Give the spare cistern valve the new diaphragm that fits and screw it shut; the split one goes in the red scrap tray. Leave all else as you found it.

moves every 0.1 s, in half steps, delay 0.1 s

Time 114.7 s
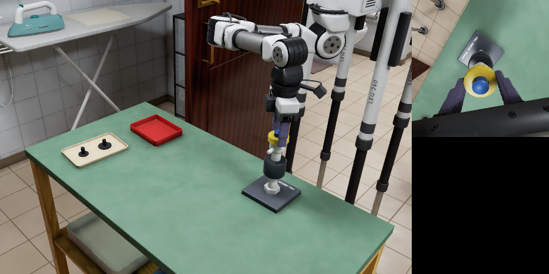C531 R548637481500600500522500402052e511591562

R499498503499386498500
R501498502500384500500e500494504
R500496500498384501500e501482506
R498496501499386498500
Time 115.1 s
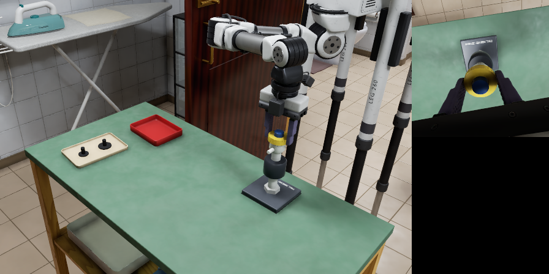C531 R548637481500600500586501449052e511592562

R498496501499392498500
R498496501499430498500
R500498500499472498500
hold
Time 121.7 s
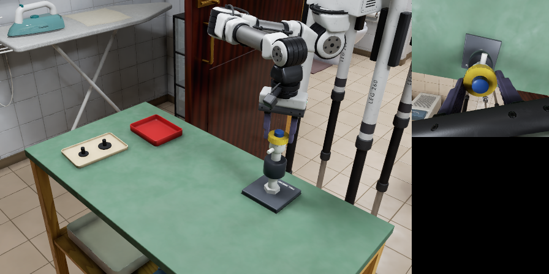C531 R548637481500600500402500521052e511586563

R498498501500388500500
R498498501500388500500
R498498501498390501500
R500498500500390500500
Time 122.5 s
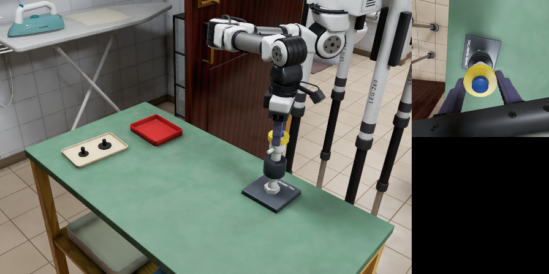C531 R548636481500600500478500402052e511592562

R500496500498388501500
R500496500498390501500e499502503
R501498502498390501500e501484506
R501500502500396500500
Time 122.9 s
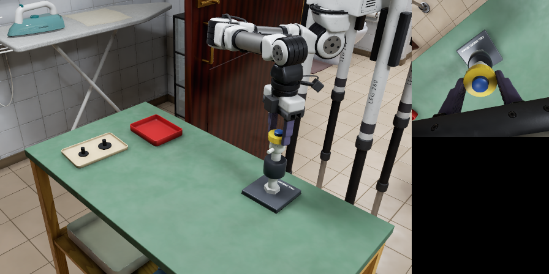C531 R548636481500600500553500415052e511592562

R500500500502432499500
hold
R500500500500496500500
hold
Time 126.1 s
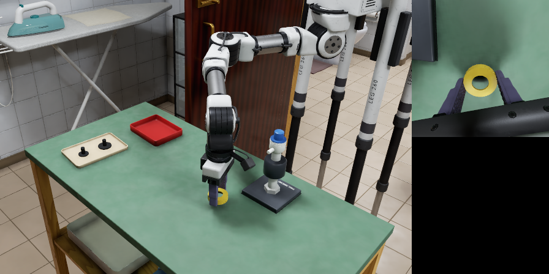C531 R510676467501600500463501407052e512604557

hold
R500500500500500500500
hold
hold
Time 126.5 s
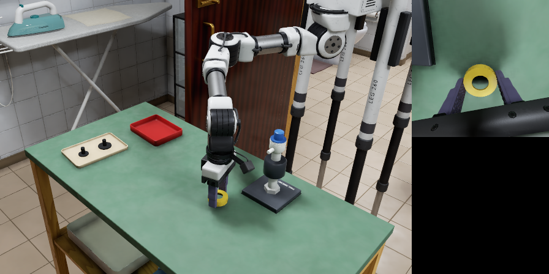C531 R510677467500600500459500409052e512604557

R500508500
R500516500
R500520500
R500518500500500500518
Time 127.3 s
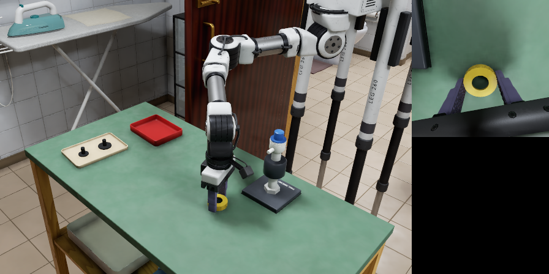C531 R510681467500600500459500409056e512606557

hold
hold
hold
R499480498
R499460498499504498480
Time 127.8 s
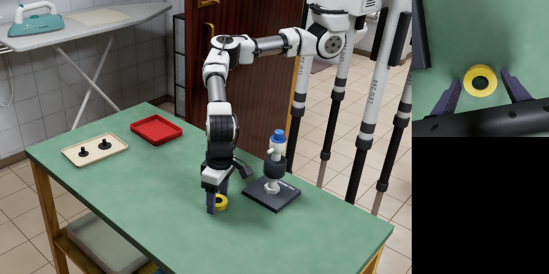C531 R510681467500600500459500409070e512606557

R502450499495514493500
R503452501493524490500
R502440499492532486500
R503424497491532484500
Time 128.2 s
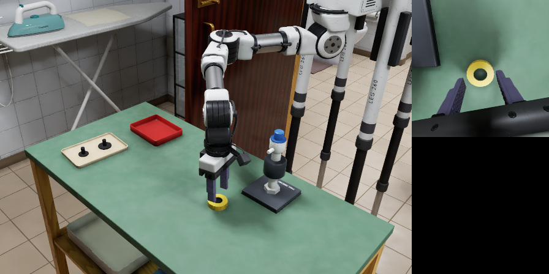C531 R510671467505600496448499414050e511602559

R503406497489532485500
R503394497489532485500
R501390497488530488500
R502392495489528490500
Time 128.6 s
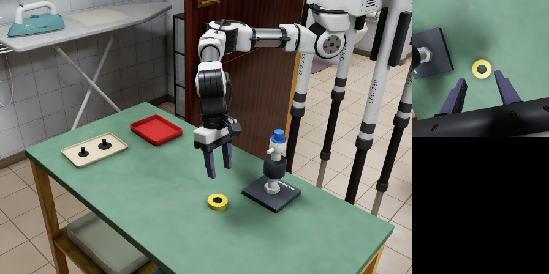C531 R511651466513598487430500429050e510596564

R505400496489530490500
R508406499486532489500
R513416501484534489500
R518422505484534489500
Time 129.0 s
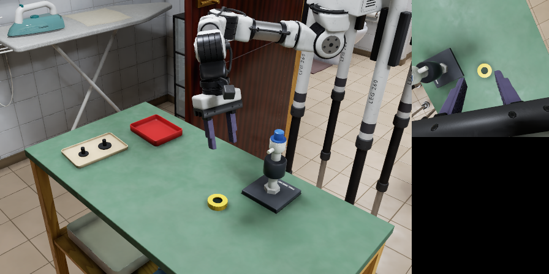C531 R512631466516595475416500446050e509588569

R526434509483534492500
R531442511483534492500
R539452514484532494500
R545460518482532495500
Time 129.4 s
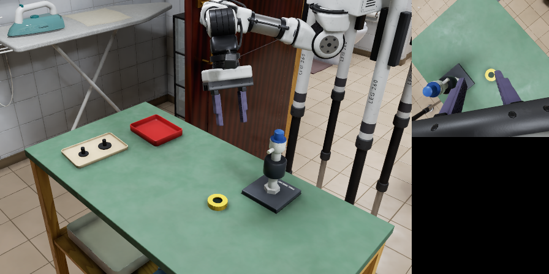C531 R518617468514591460405500468050e509583579

R553472523483534496500
R559480527483534496500
R568488531481532497500
R574498535481532497500
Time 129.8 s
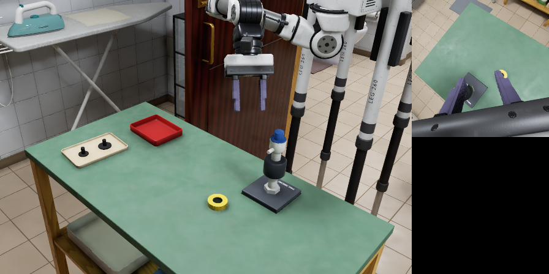C531 R529612472504585447400499491050e510577590

R574508535482534499500e511480541
R568516531483534501500e501502523
R555526526481534502500e500508509
R542534521481534502500
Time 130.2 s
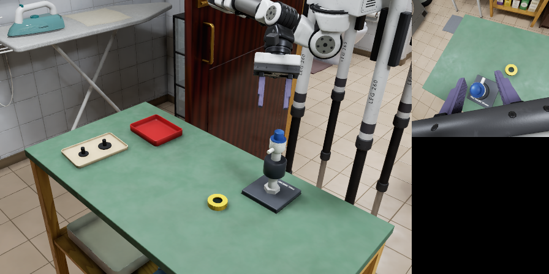C531 R543614480490577437401499514050e512574599

R529542516484532503500
R519546509486530504500
R508540503489524505500
R501528502493516503500
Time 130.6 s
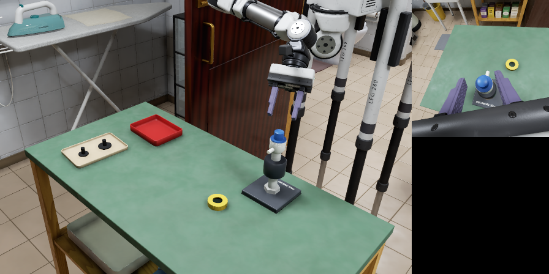C531 R549622483474569432407500536050e512573597

R499514503496508502500
hold
R500502500
hold
R499504498
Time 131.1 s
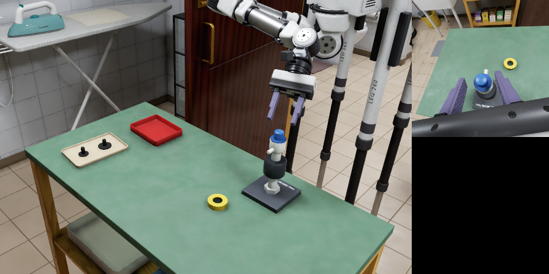C531 R549625483470567432409500541050e511574594

R499518492
R496532486
R493540483
R492536486
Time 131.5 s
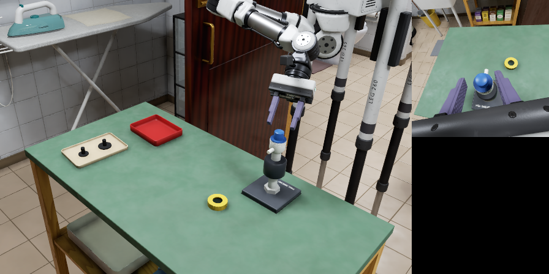C531 R548628481470567432408500540050e510576592

R496522491e497508488
R499508498500502500500
hold
R500500500500500500460
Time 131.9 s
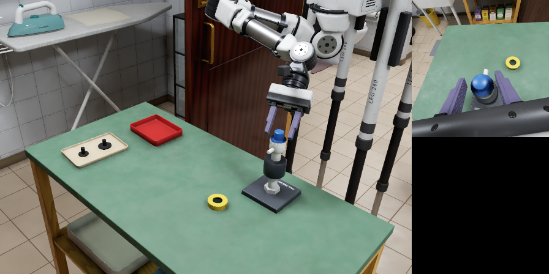C531 R547633479470567432409500541050e509578589

R500498500500500500460
R500500500500500500460
hold
R500500500500500500460
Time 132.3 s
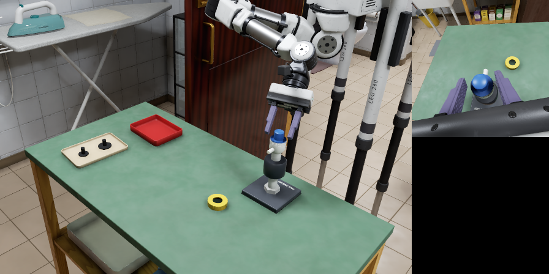C531 R547633479469567432409500541046e509578589

R500500500500500500469
hold
hold
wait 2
R500476500
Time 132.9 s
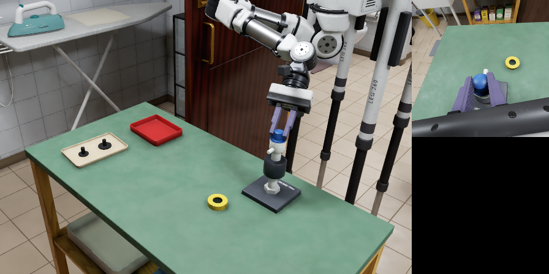C531 R547633479469567432409500541024e509578589

R496454502
R477440508500506500500
R451444517500510500500e503496547
R421460528500512500500e496528567
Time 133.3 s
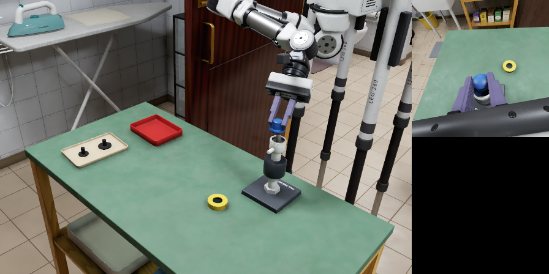C531 R544624480468567433410500543024e511575592

R400484537499512498500
R391508541500514500500
R397528538500514500500
R411558532500516500500
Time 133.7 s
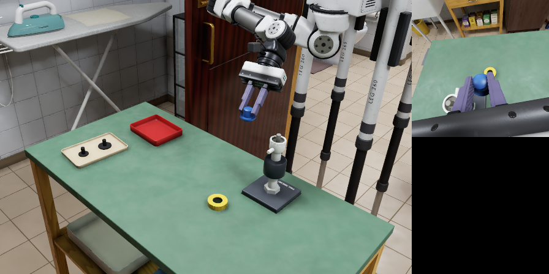C531 R525622488462567436414500551024e511581607

R429582527500516500500
R450602520501514502500e493556514
R466610512501512502500e491564500
R478614510500510500500e492570497
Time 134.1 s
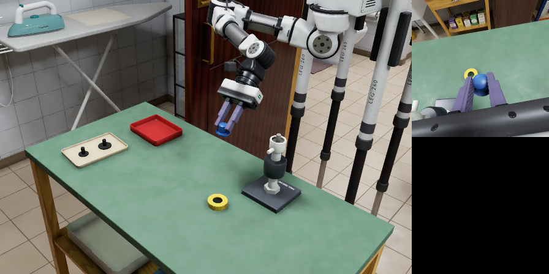C531 R511639492456567440419500559024e510591614

R483614507500510500500e492576492
R487610506500510500500
R489602505500510500500
R492582506500510500500e502560490
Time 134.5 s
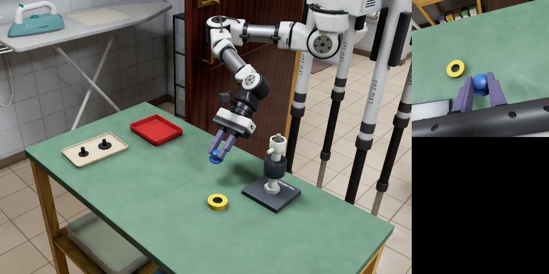C531 R508662493452567443424500565024e509606612

R495556504500508500500e503538486
R498528501500506500500e500516489
R500510500e499506498
hold
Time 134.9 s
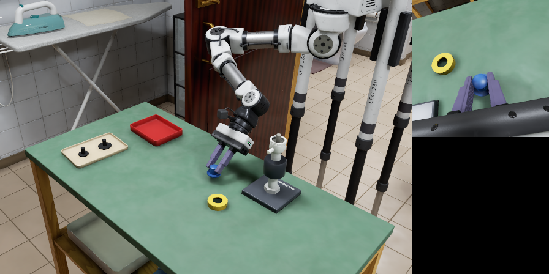C531 R507672494449567446427500569024e509615611

hold
R500508500
R500518500
R500522500
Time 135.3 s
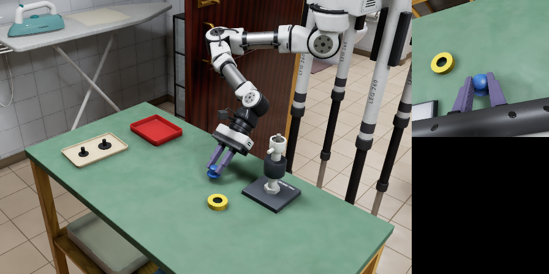C531 R507673494449567446427500569024e509616610

R501516502500500500518
R500508500
hold
R500502500
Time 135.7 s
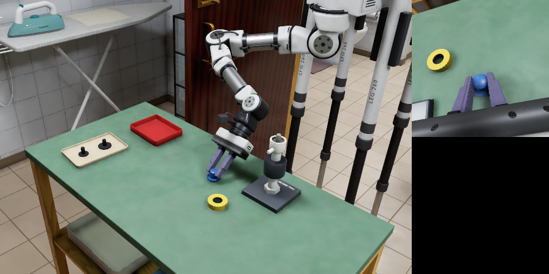C531 R507676494449567446427500569024e510618610

hold
hold
hold
hold
R500476500
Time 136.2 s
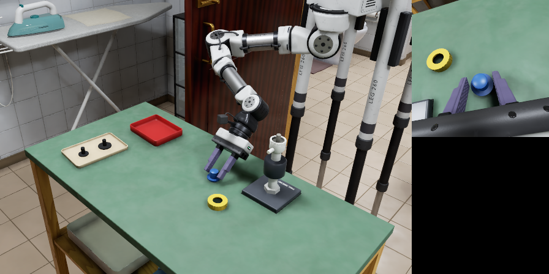C531 R507676494449567446427500569042e510618610

R500450500500498500500
R504424498500494500505e495444509
R509408496501488502500e496424511
R513394494500486500500
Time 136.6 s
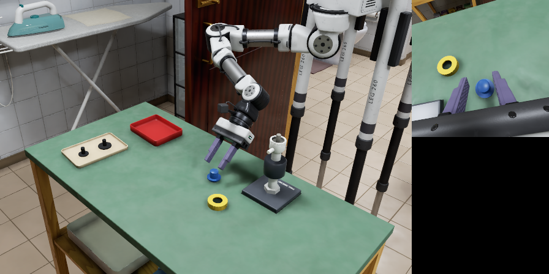C531 R507665494451567445426500567042e509612612

R517388493500486500500
R523388492500488500505
R535390489500486500497e508422503
R554402483500482500500e509428490
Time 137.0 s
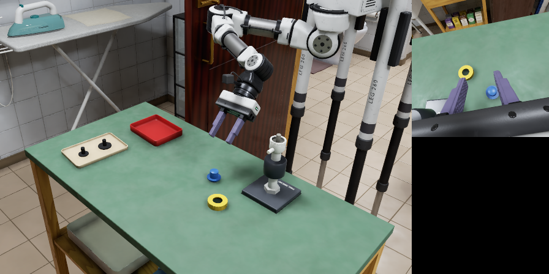C531 R511643493456567440420500559047e510597614

R576418478500482500500e504442479
R597442473500482500500e498460460
R605462470500484500500e493470444
R609480470500486500500e490476432
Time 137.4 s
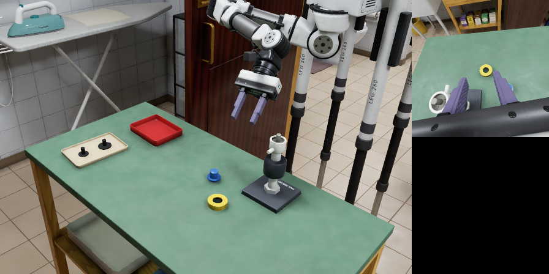C531 R528628488464567435413500549044e510584610

R603492471500488500500e492482425
R582498478500490500500e494488437
R556500484500492500500e498492455
R527498493
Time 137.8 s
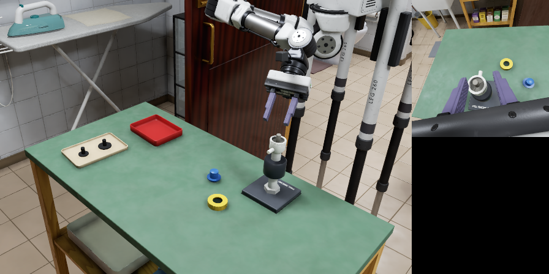C531 R547626483469567433409499542044e509580595

hold
R500500500
hold
R499504498
R497518493
